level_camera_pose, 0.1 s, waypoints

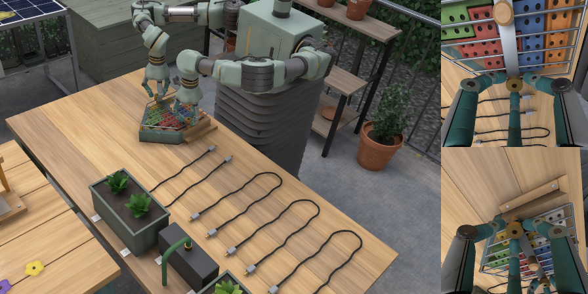R -169 958 1352, 0 100 0, 98 0 -21, 33, tips 0 -25 147, 21 12 147, -21 12 146. L -41 957 1216, 0 100 0, 40 0 91, 32, tips 0 24 147, 21 -12 147, -21 -12 147. Base. Camera 1053, 5 67 74, 100 -8 0
R458740588500600500598500479033t500500500i500500500m500500500 L490739554500600500540500591032t500500500i500500500m500500500 B500500500

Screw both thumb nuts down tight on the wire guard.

R458739588500600499573501568032t500501499m500501500 L490739554500600500448500586032i501500500m500501501
